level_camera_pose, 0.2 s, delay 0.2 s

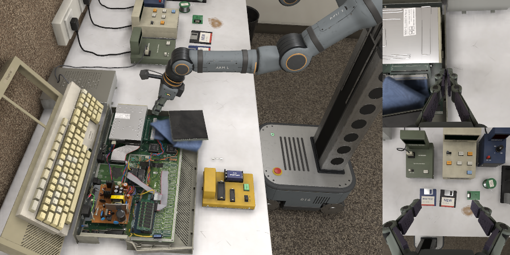R 57 712 1311, -35 94 1, 4 0 100, 106. L -86 884 843, -36 93 3, 6 -1 100, 3. Camera 926, 3 76 65, 100 -4 0
R514678578465594501504500600106 L478721461464593503506499600003

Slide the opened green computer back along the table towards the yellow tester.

R514678577465594501505500600106 L478721461462593501504500600013
